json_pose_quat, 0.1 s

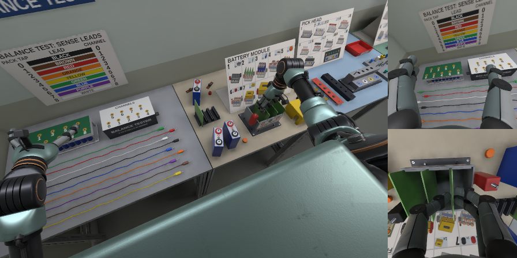R 464 -550 127, -2 8 -100, -1 100 8, 4, tips 0 -11 145, 12 11 146, -12 11 146. L 530 281 349, 93 4 -37, -5 -97 -25, 126, tips 0 75 145, 12 -74 147, -12 -74 147. Base. Camera 116 -28 801, 47 -20 -86, -39 -92 0
{"right": {"position": [0.464, -0.550, 0.127], "rotation": [0.008, 0.006, -0.999, -0.042], "gripper": 0.004, "thumb": [0.000, -0.011, 0.145], "index": [0.012, 0.011, 0.146], "middle": [-0.012, 0.011, 0.146]}, "left": {"position": [0.530, 0.281, 0.349], "rotation": [0.091, -0.822, 0.094, -0.555], "gripper": 0.126, "thumb": [0.000, 0.075, 0.145], "index": [0.012, -0.074, 0.147], "middle": [-0.012, -0.074, 0.147]}, "base": [0.000, 0.000, 0.000]}

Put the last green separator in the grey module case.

{"right": {"gripper": 0.013, "thumb": [0.000, -0.015, 0.145], "index": [0.012, 0.015, 0.146], "middle": [-0.012, 0.015, 0.147]}}
